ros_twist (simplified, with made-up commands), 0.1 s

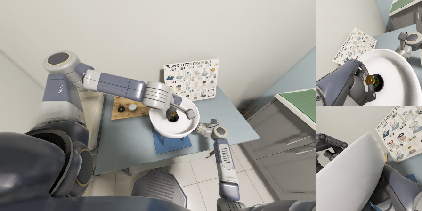R 403 6 138, -42 90 -14, 91 42 0, 15, tips 15 27 124, 16 67 125, 7 46 63, -10 43 56, -22 42 51. L 402 13 237, 0 0 -100, -92 38 0, 14, tips 17 -26 107, 18 -66 108, 6 -45 65, -10 -41 58, -21 -41 53. Base. Head 13 52. Camera 107 17 659, 60 14 -79, 23 -97 0

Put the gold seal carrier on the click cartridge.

right_twist: {linear: {x: 0.000, y: 0.000, z: 0.000}, angular: {x: 0.00, y: 0.00, z: 0.00}}
right_gripper: {position: 0.000}
right_thumb: {thumb_x: 0.000, thumb_y: 0.000, thumb_z: 0.000}
right_index: {index_x: 0.000, index_y: 0.000, index_z: 0.000}
right_middle: {middle_x: 0.000, middle_y: 0.000, middle_z: 0.000}
right_ring: {ring_x: 0.000, ring_y: 0.000, ring_z: 0.000}
right_little: {little_x: 0.000, little_y: 0.000, little_z: 0.000}
left_twist: {linear: {x: -0.005, y: -0.002, z: -0.060}, angular: {x: 0.00, y: 0.00, z: 0.00}}
left_gripper: {position: 0.000}
left_thumb: {thumb_x: 0.000, thumb_y: 0.000, thumb_z: 0.000}
left_index: {index_x: 0.000, index_y: 0.000, index_z: 0.000}
left_middle: {middle_x: 0.000, middle_y: 0.000, middle_z: 0.000}
left_ring: {ring_x: 0.000, ring_y: 0.000, ring_z: 0.000}
left_little: {little_x: 0.000, little_y: 0.000, little_z: 0.000}
cmd_vel: {linear: {x: 0.000, y: 0.000}, angular: {z: 0.00}}
head: {pan: 0.00, tilt: 0.00}
